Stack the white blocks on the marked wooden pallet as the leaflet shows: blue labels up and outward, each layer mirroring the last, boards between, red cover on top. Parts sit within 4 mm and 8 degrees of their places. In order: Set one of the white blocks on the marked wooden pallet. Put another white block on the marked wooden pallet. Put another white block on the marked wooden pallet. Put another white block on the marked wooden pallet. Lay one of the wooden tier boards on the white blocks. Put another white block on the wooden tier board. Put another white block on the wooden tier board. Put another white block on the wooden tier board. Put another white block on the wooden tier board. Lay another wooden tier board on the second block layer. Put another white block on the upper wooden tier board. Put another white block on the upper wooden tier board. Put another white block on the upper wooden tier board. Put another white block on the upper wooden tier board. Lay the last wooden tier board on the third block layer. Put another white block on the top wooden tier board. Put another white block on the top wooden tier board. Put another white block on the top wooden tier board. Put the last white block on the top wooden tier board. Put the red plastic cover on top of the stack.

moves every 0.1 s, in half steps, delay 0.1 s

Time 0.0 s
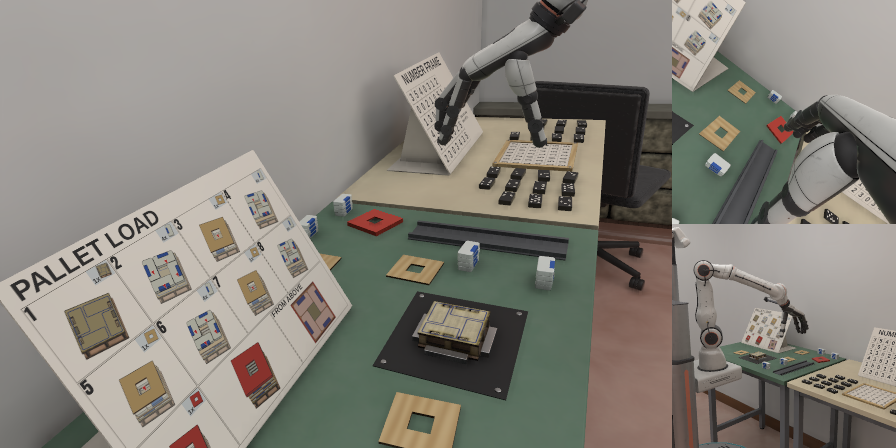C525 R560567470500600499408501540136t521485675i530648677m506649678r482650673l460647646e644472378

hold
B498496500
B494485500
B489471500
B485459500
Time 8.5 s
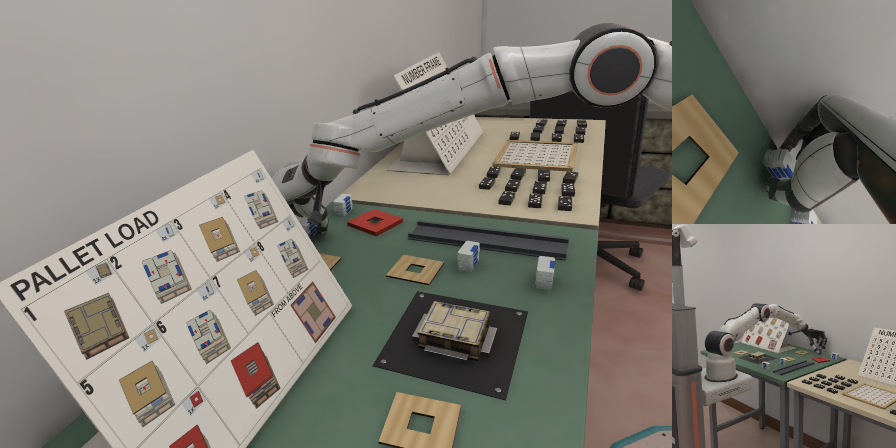C525 R471617497518584551408496539022t520536677i522597678m509562606r486557594l470555585e590534433

Rt501504500i500495500
Rt501504500i499495500
Rt501505500i499495500
Rt501505500i500495500
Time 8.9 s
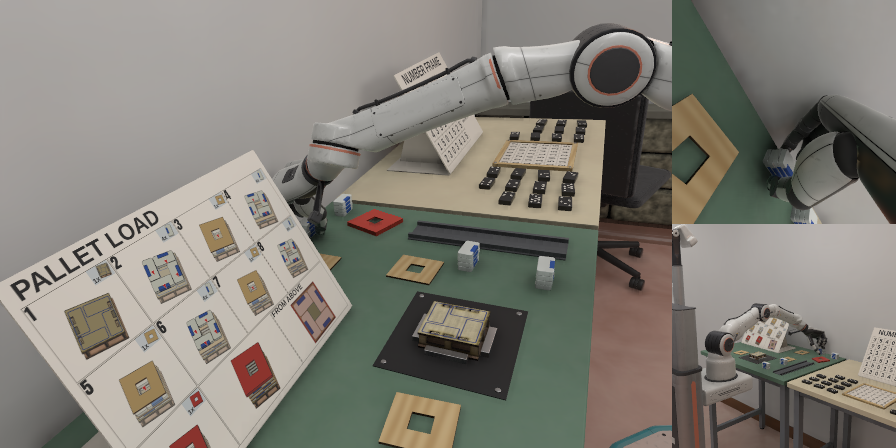C525 R471617497518584551408496539015t520540677i521591678m509562606r486557594l470555585e590534433

Rt502505500i501495500
Rt502505500i501494500
Rt501505500i500499500
Rt501503499i500497499m500500499r500500499l500500499
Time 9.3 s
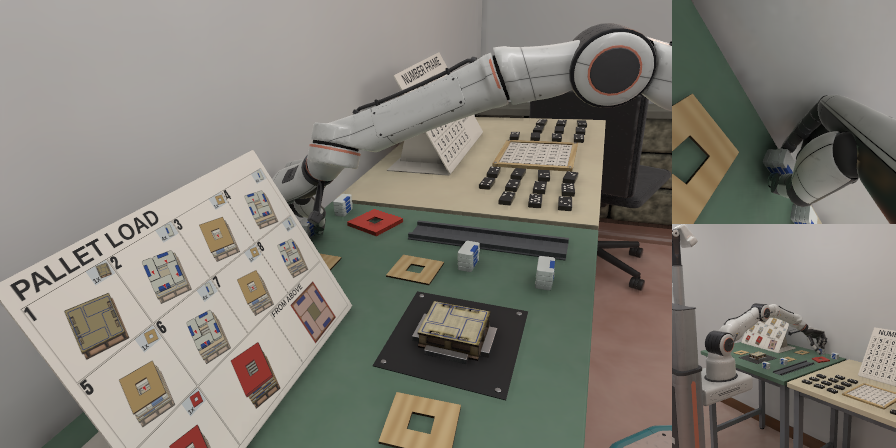C525 R471617497518584551408496539010t520543677i522587679m509562606r486557594l470555585e590534433

Rt502507498i501493498m500500496r500501497l500500497
Rt502510497i501489497m500499495r500500496l501500496
Rm500500495r500500496l501501496
Rt502511497i501490497m500500495r500500496l501501496
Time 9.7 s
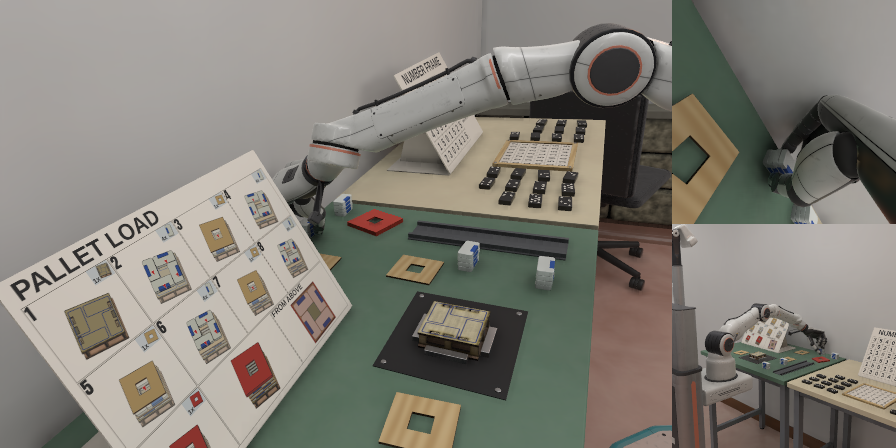C525 R471618497518584551408496539009t520544676i522586678m509562601r486557590l470556581e590534433

Rm500500495r500500496l501501496
Rm500500496r500501496
Rm500500496r500501496l500501497
Rm500500496r500501496l500501497
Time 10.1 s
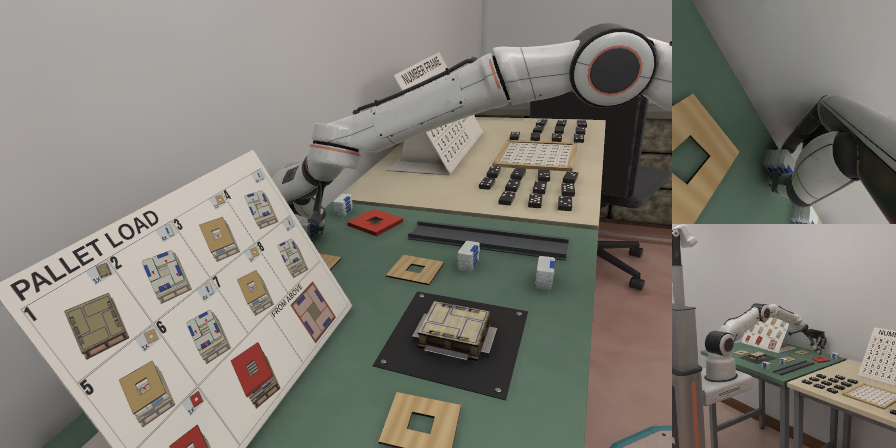C525 R471618497518584551408496539009t520544676i522586678m509562596r486558585l470557577e590534433

hold
Rm500500496r499501496l500501497
hold
R504500499m500501497r499502498
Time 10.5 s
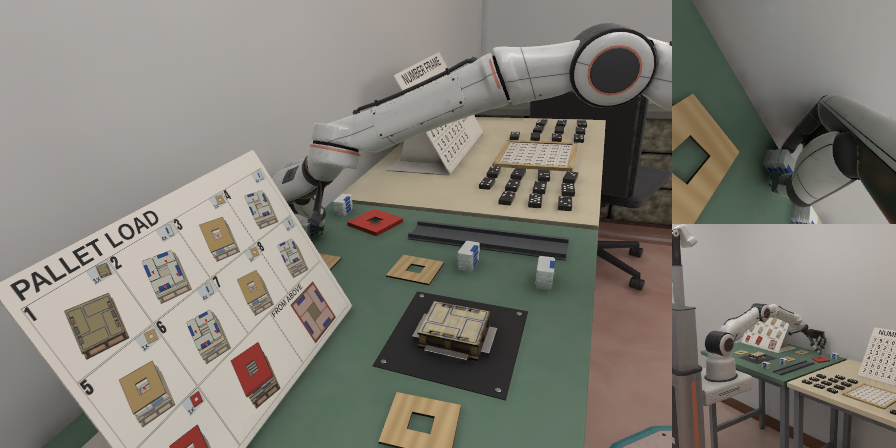C525 R471618497518584551408496539009t520544676i522586678m510562591r486559581l469559573e590534433

R510500497m500502498r500502499l500501499
R519500494
R529500489t503510498i502489497r500502499
R537500485
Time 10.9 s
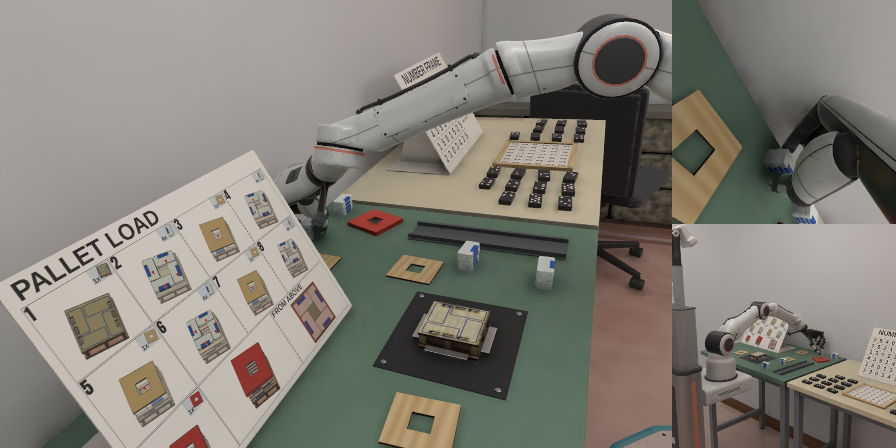C525 R475618496517584551408496539009t520545676i522587678m510564589r486560580l469559572e592528433

R545500482
R547500480
R550500479498500499500
R547500480
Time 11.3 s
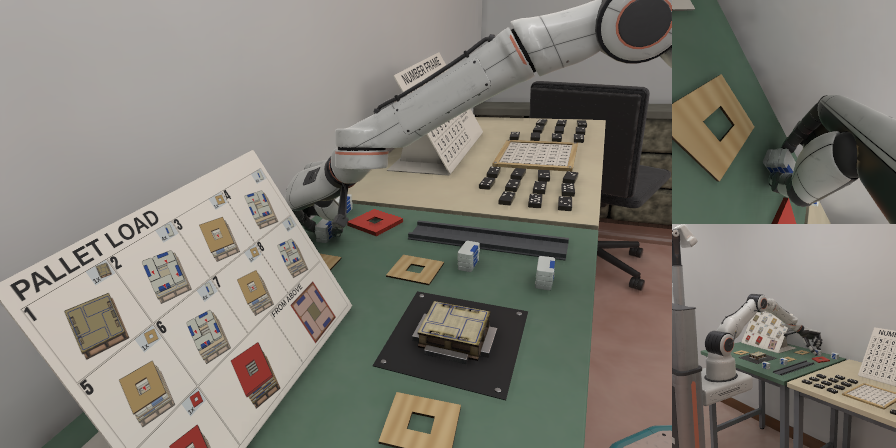C525 R485617491517584551408495538009t520545676i522587678m510564589r486561580l469559572e597516430

R544500484
R536500487
R526500492
R517500495
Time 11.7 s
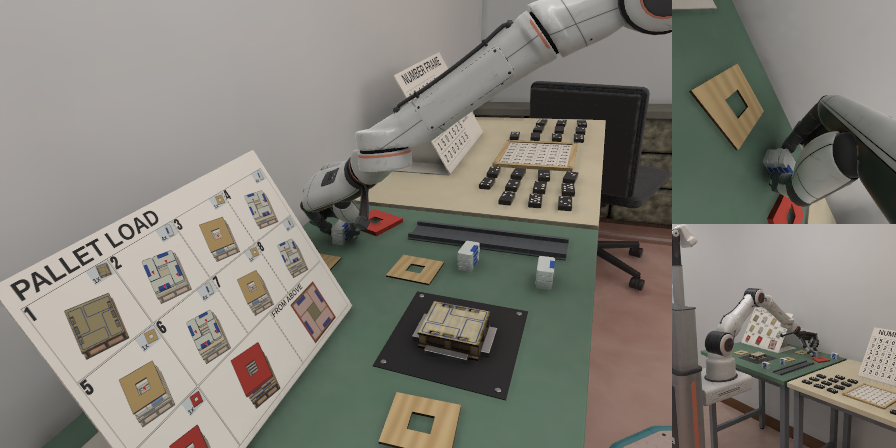C525 R491617489517584551408495538009t520545676i522587678m510564589r486561580l469559572e601510429

hold
R506500500
hold
hold
R502502501t502509498i501490497
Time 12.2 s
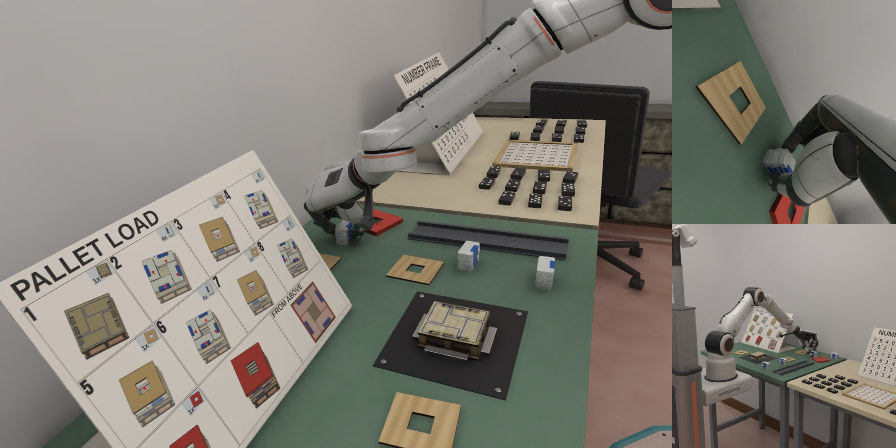C525 R492617488517584551408496538009t520545676i522587678m510564589r486561580l469559572e601509429

Rt501504499i500496499
Rt501500500i500501500
R503498503t500499500
R503490503t500498500i500501500
R503476503t501497500i500502500
R502454501t501496500i500504500
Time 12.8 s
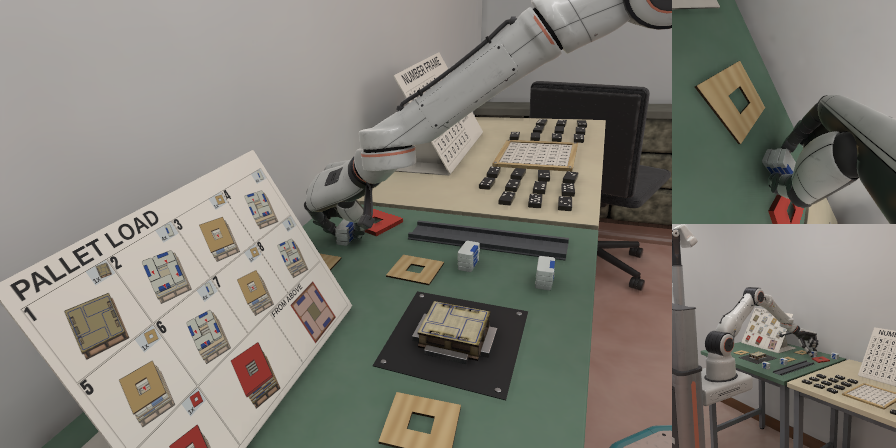C525 R492614488517584551408496538014t520542676i522589678m510564589r486561580l469559572e602509429

R502438501t501491500i499510500m500497505r500497504l501497504
R502434507497500501500t501490500i499511499m500499505r500496506l500498504
R502440520493500502500t501493500m499498510r500497509l501497508
R503452541483502505500i500504500m499500509r500499506l501499505
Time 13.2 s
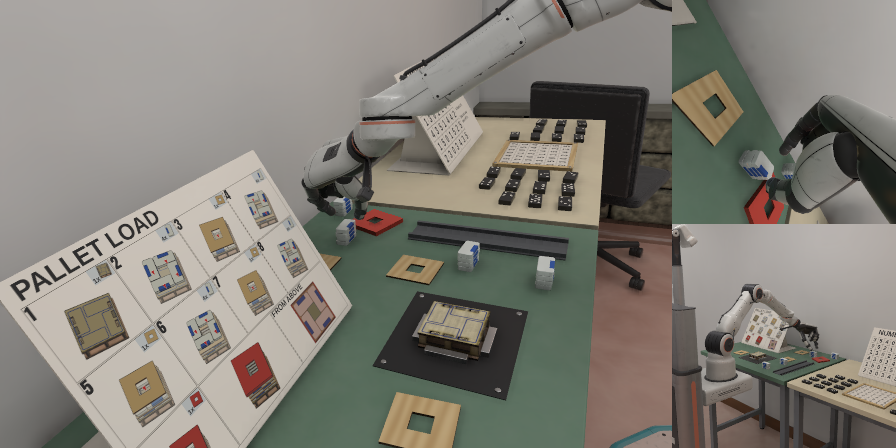C525 R492603490517586549408496538027t521532676i521600678m509562595r486557586l469557577e606503429

R503466558478502507500m499500509
R503480569475502510500m500500503r500500503l500500502
R502490573473502512500m500500503r500500503l500500502
R502498573473502512500m500500503r500500503l500500502
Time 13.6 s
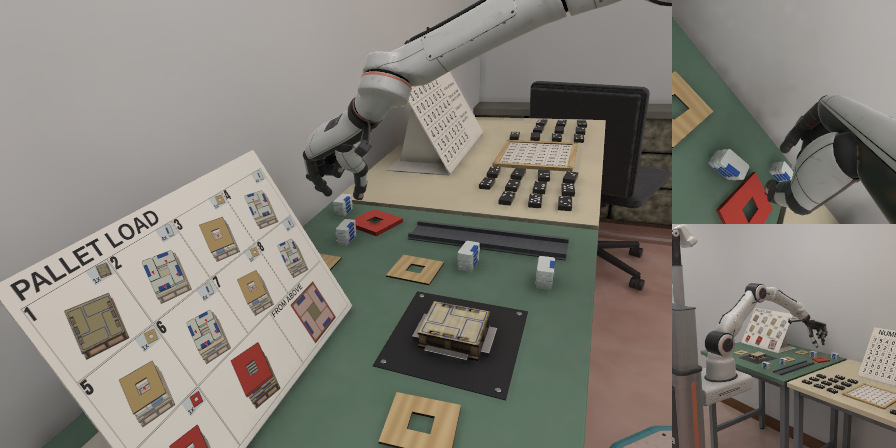C525 R492599503512594532408498540029t521532676i522602678m509562603r486557591l469556582e608504438

R502502573473500512500r500500503l501500503
R504510573473502512500
R504514573474502514500
R504520567476502513500
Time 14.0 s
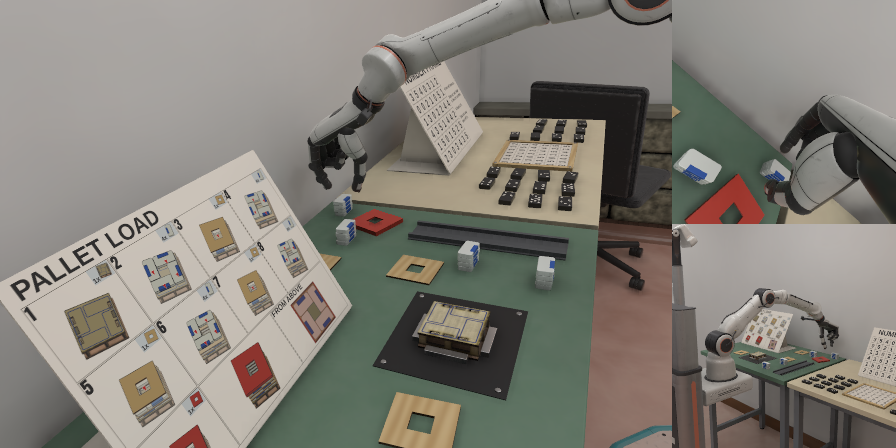C525 R491601517506599512409500541029t521532676i522602678m509562605r486557594l470556584e608512451

R503524558480502510500
R503524539485502507500
R503518522492502506500
R503506510
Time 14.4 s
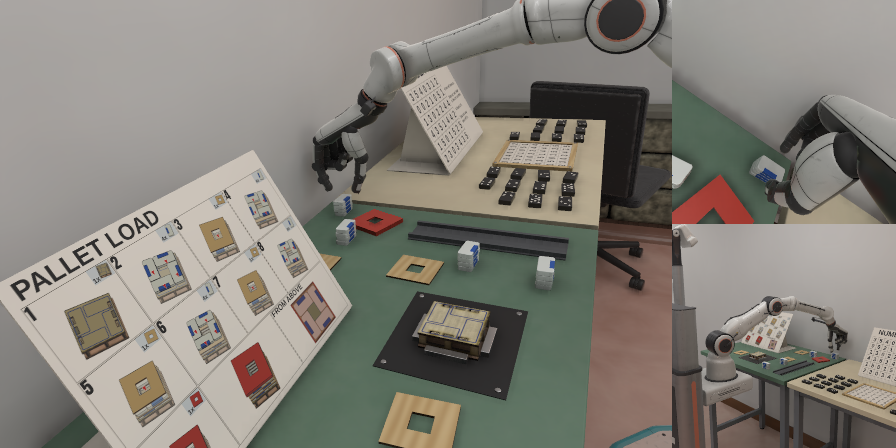C525 R491606526501600500409501542029t521532676i522602678m509562606r486557594l470556584e607521459

R502500501499500502500
hold
hold
hold
hold
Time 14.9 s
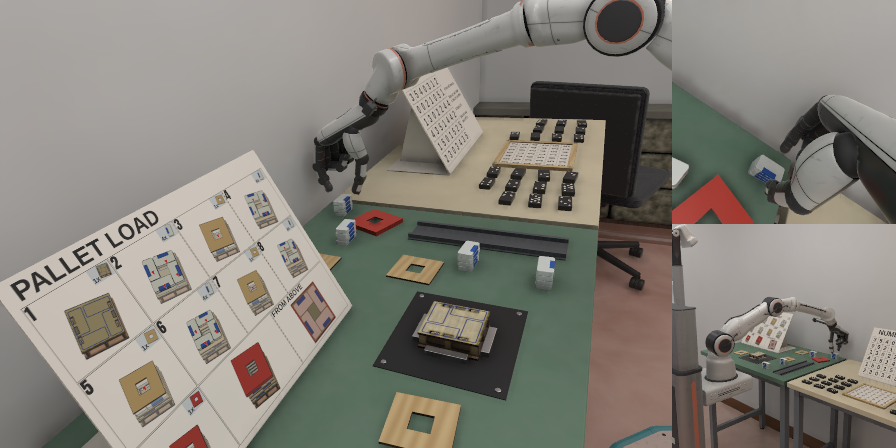C525 R491606526500600500409500542029t521532676i522602678m509562606r486557594l470556584e607521459

R501500498
hold
hold
hold
R501508496t500502500i500496500
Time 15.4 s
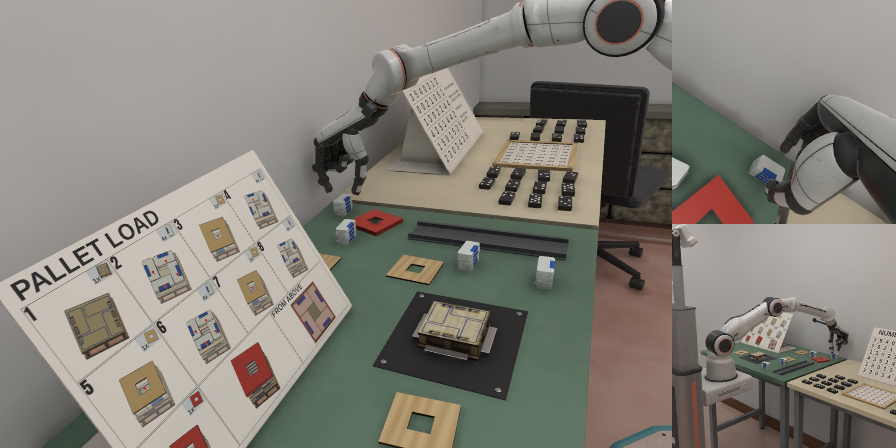C525 R491607526500600500409500542029t521532676i522602678m509562606r486557594l470556584e607521459

R502518494t500505500i500494500
R501520496500502500500i500494500
R501514498t500504500i499494499
R501508496t500503500i500494499
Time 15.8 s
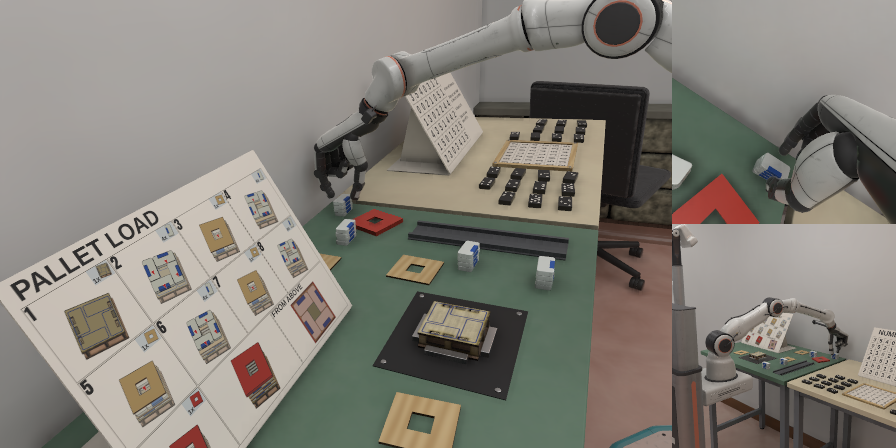C525 R491611525500600500410500543020t521537676i522595678m509562606r486557594l470556584e606522459

R503506499t500503500i500494500
Rt500504500
Rt500504500i500496500
Rt500504500i500494500
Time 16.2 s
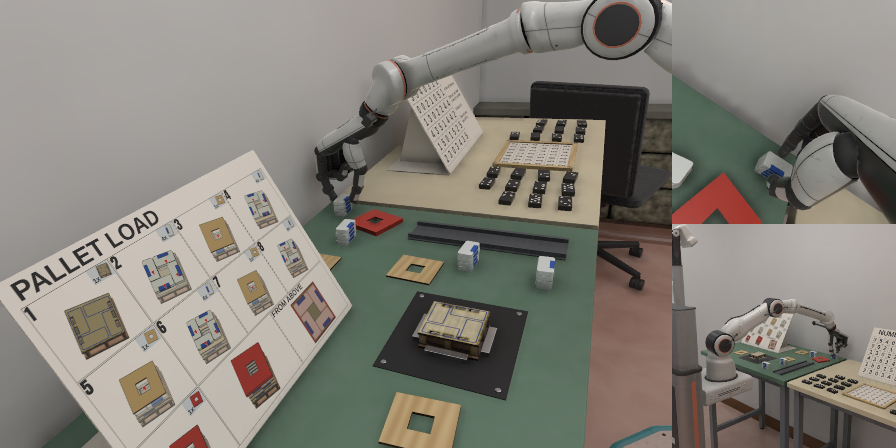C525 R491612525500600500410500543014t522541676i522590678m509562606r486557594l470556584e606523459

Rt500504500
Rt499504500i500495500
R501496498t500501499i500498499
R501484498t500505499i501494498m500500498r500500498l500500499
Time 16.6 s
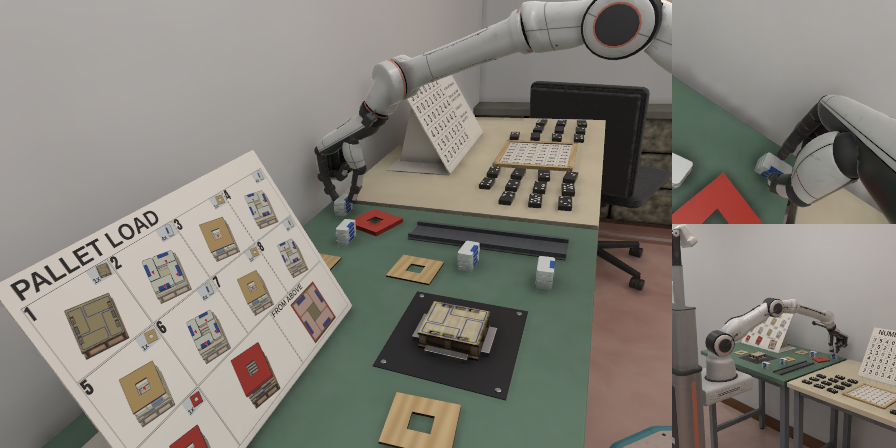C525 R491611525500600500410500543010t521543677i522587679m509562606r486557594l470556584e606523459

R502472494t501509498i501491497m500499495r500500496l500500496
R503458480504500499500t501510497i501491497r500500496l501500496
R501456460507502498500t501511497i501490497m500500495r500500496l501501496
R500456434510504495500m500500495r500500496l501501496
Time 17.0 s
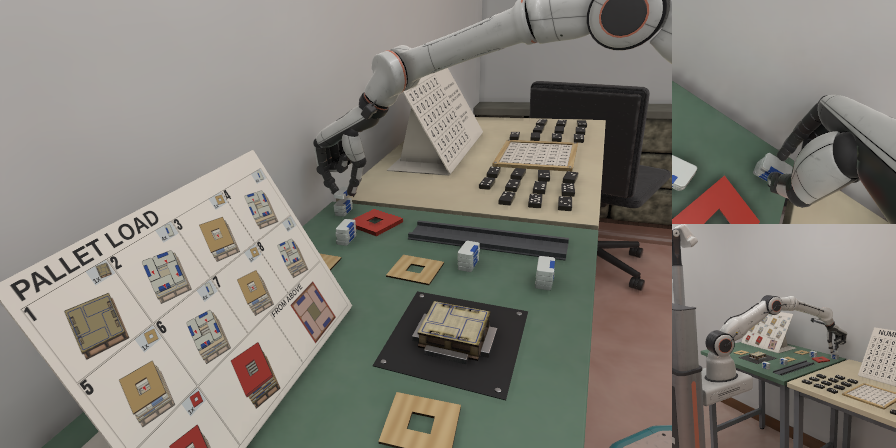C525 R491604521500600503410499544009t521543676i522585678m509562601r486557589l470556580e608516455

R503462412513504492500r500500496
R503468399515502493500m500500496r500501496l500501497
R506476398515502493500m500500496r500501496l500501497
R510484398514504490500
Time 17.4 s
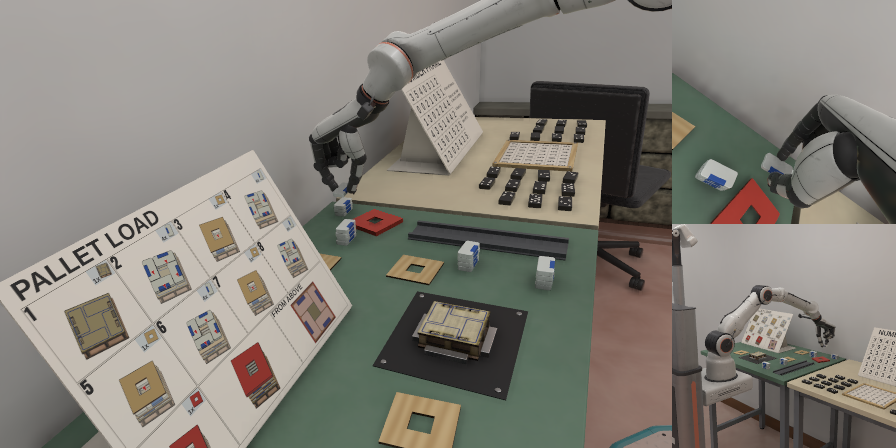C525 R492597502504599513411498546009t521543676i522585678m509562596r486558584l470558576e611503442

R513488395514506490500m500500496r499501496l500501497
R519492392512508491500m500500496l500501497
R523496392509512493500
R529502387506518494500m500501497r500502498l500501499
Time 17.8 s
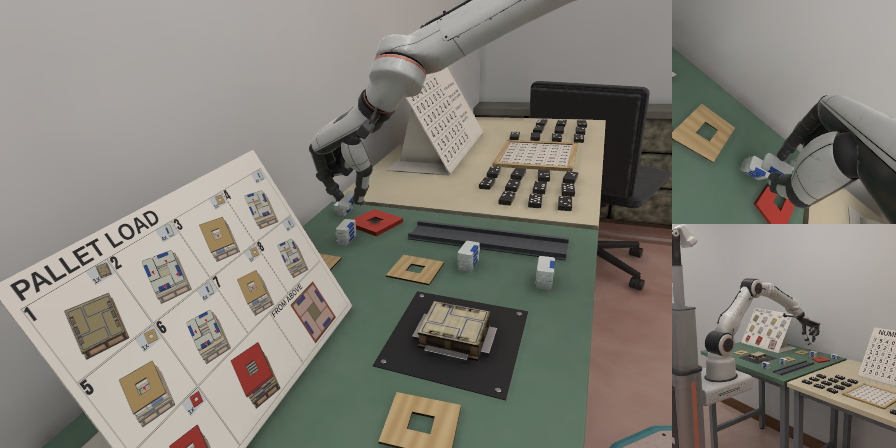C525 R496595479510597522414497552009t521543676i522585678m509562591r486558581l469559573e615495428

R533504387505524493500
R539508389499534496500
R545510391496544501500
R546514393492556504500
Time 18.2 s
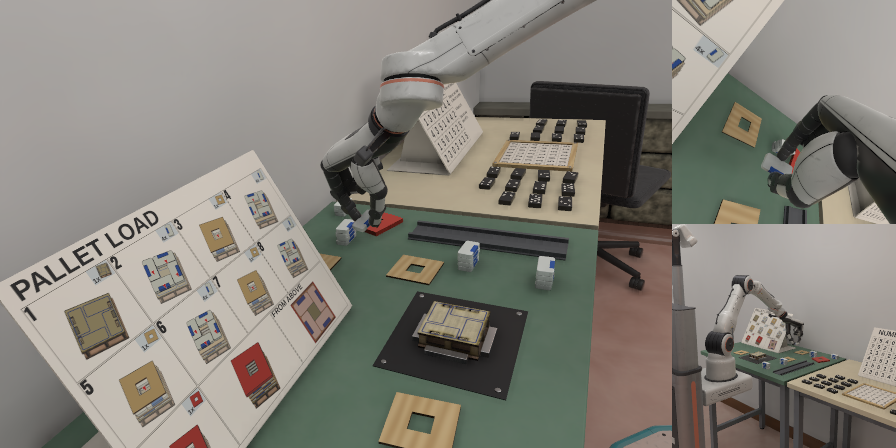C525 R505597455515597519430497571010t521543676i522585678m509563589r486560580l469560572e617492417

R545514395489562507500
R543516396488566509500
R543516396490570509500
R542516392492570510500
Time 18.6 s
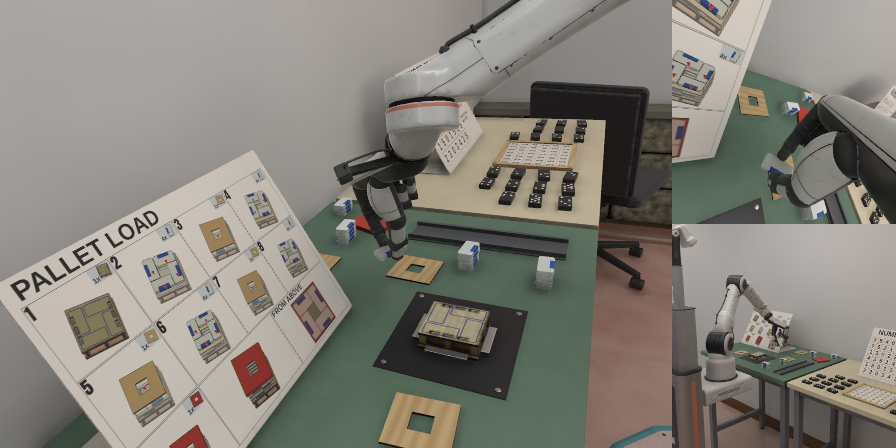C525 R514600431511599505473498596010t521543676i522585678m509563589r486560580l469560572e615493407

R540514391494568511500
R539512393497566509500
R538514397499562508500
R535512413498552506500
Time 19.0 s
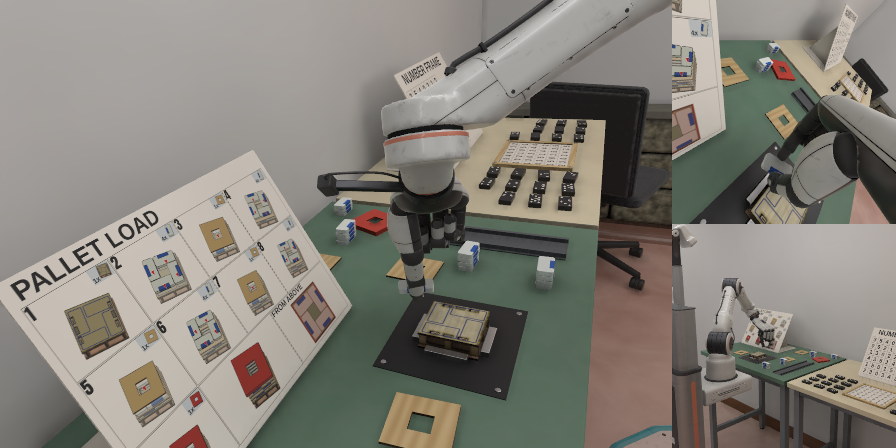C525 R522603408501600501522499598010t521543676i522585678m509563589r486560580l469560572e611498398

R528510431497538501500
R520510456498524499500
R512508472498514499500
R506504487498508499500
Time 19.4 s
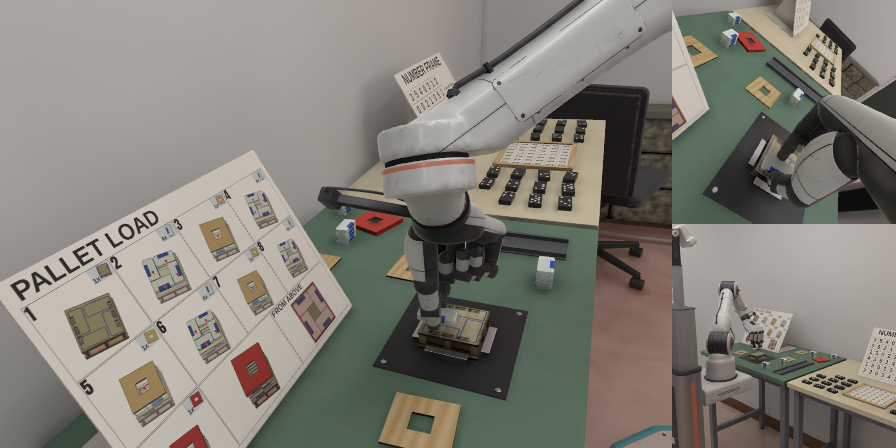C525 R526605396499600501542500591010t521543676i522585678m509563589r486560580l469560572e609502393

hold
hold
hold
hold
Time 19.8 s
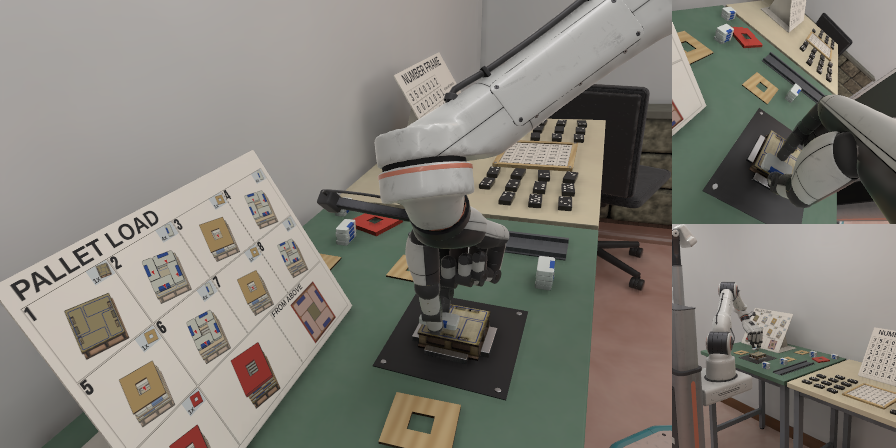C525 R526606396500600500543500590010t521543676i522585678m509563589r486560580l469560572e608502393

hold
R504498501
hold
Rt502511498i501491498m500501500r499501499
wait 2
R504502508
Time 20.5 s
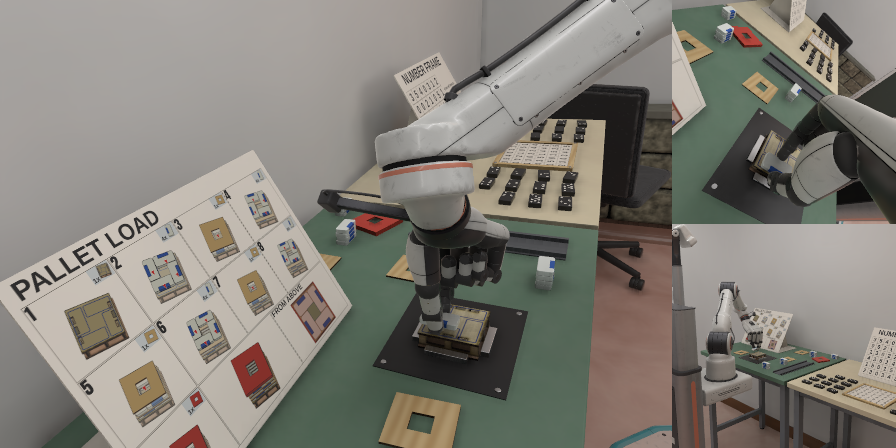C525 R526606396500600500543500590010t522544677i522586678m509564589r485561579l469560572e608502393

R505508515498502499500
R506512513
R504512506
R501510503
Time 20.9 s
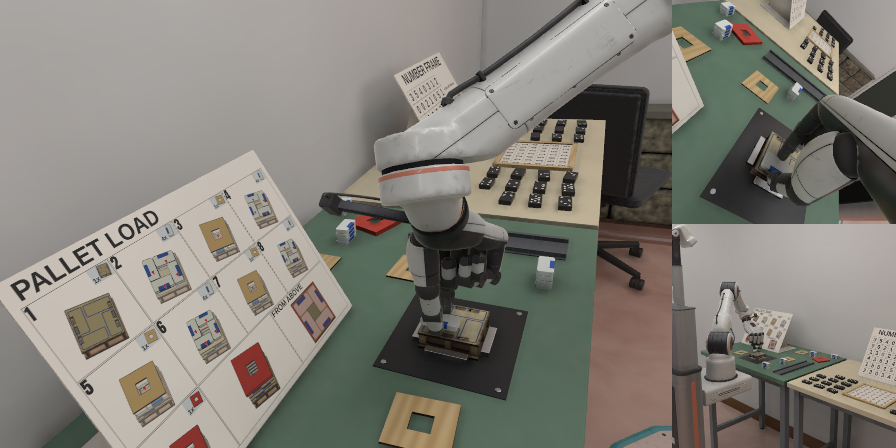C525 R527609398500600499544500590010t522544677i522586678m509564589r485561579l469560572e608502394

R502506501
R502502501
hold
hold
Rt500507498i501492498
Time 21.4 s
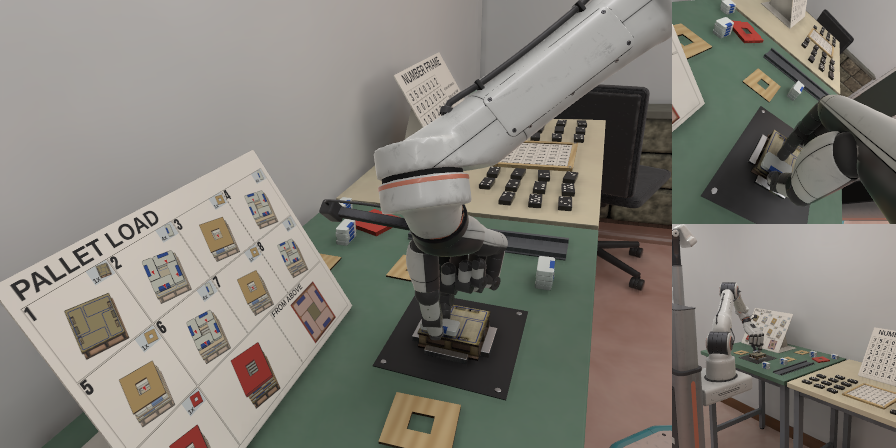C525 R527609398500600500544500590010t522544677i522586678m509564589r485561579l469560572e607503394

R504498501t500502499i500497499
Rt500499500i500501500
R502496501t500499500
R502486501t500499500i500502500
R504476501t500498500i499502500
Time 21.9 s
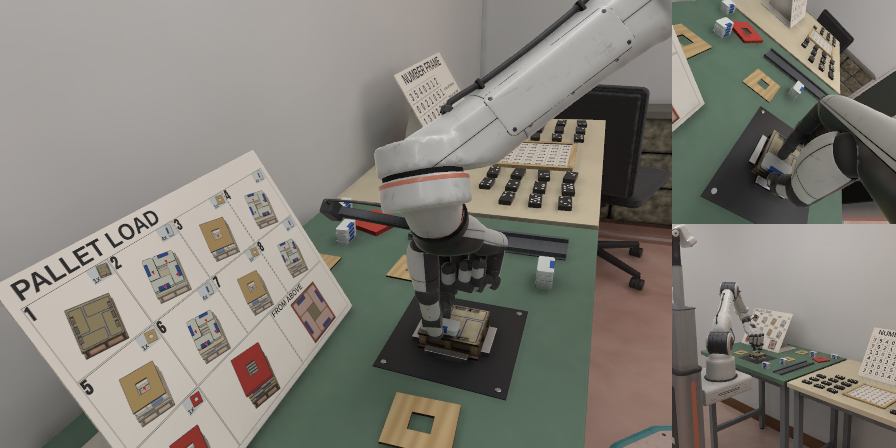C525 R527609398500600499544500590012t522542677i522588679m509564589r485561579l469560572e608502394

R504468506t500494500i499507500m500499502r500499502l500499502
R506468513t500490500i499512500m500501505l500500504
R517474536t500486500i500515499m500500507r500497509l500498505
R529480563500502500500t500483500i500517499m500496508r500498506l501497508
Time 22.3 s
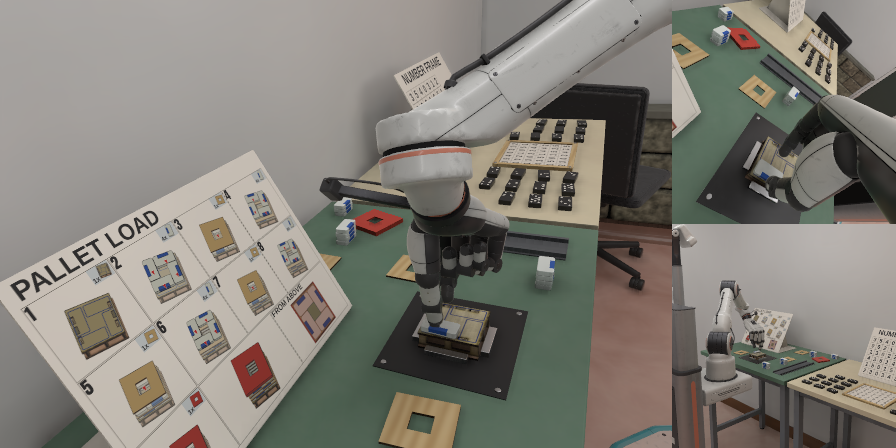C525 R529602404500600499544501590032t522530677i521602678m509564595r486558585l468558577e611499397

R539488590500504500500t500485500i500515500m499498509l501498505
R547494609502504501500t500492500m499499508r501498504l501500504
R552500618502504501500i500504500r501498504l501500502
R552502618500504500500m500500503r500499504l501500502
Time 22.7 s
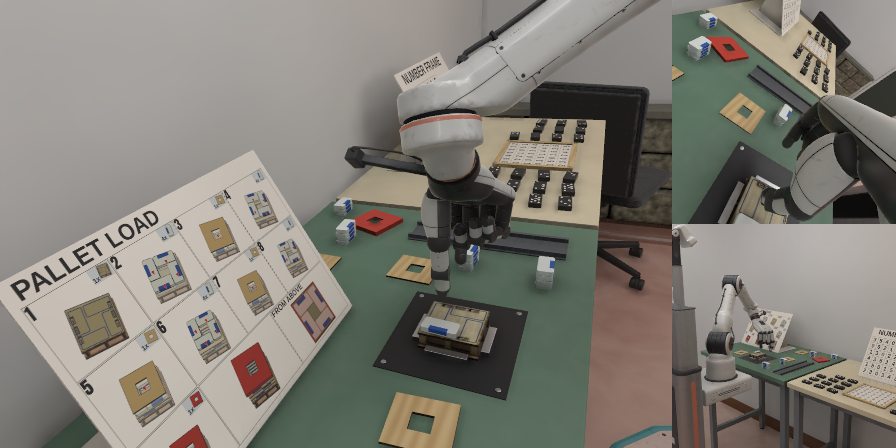C525 R537601424499600499546501589048t522519677i521614678m509562604r486556590l469557582e619490406

R550506617501506498500r500500503
R548508610r500501502l500499502
R541510590504504499500r500501502
R531510568
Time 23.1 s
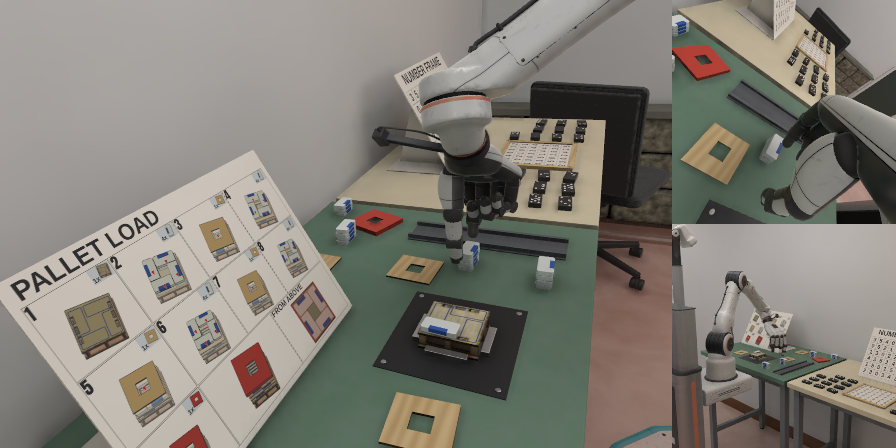C525 R547604450500600499549501587047t522519677i521614678m509562605r486557593l469556584e624486415

R522510546l501500501
R512508525
R505506510
R503502503
